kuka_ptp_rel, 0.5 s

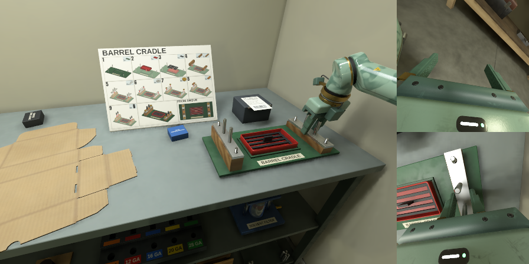R joints 114 62 -95 66 -119 99 -26, 621 -510 899, 20 0 -98, 0 -100 0, 31. L joints -1 26 -47 36 78 -78 46, -113 357 383, -86 -8 -51, -27 91 31, 110. Torso joints 184. Base. Head -14 34. Camera 224 -22 1234, 80 -20 -56, -25 -97 0

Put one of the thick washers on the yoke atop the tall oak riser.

R: PTP_REL {A1 0.15, A2 0.02, A3 -0.03, A4 0.07, A5 -0.05, A6 0.20, A7 -0.06}
R: GRIP(42.4)
L: PTP_REL {A1 0.00, A2 -0.01, A3 0.00, A4 -0.03, A5 -0.01, A6 0.04, A7 -0.05}
